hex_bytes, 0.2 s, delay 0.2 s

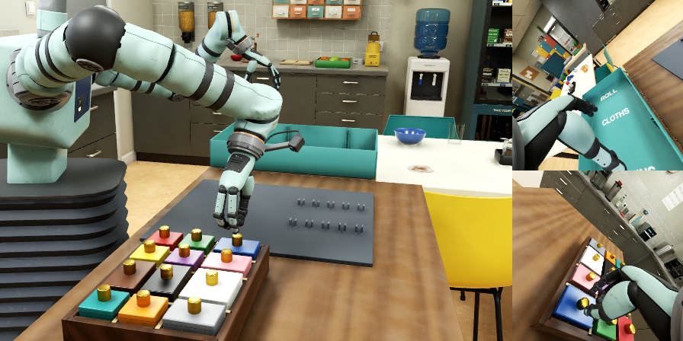R -28 330 804, 1 100 1, -49 2 -87, 14, tips 11 26 105, 20 55 106, 2 50 103. L 16 198 1542, 0 100 0, -99 0 -12, 81, tips 13 10 103, 18 -89 104, 3 -90 105. Base. Camera 438, 0 28 96, 100 -1 0

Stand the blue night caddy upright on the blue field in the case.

6EA84864080080080058880377B7FE8008807FE80789A80B800800800800800800000800800800800800800800800800800800800
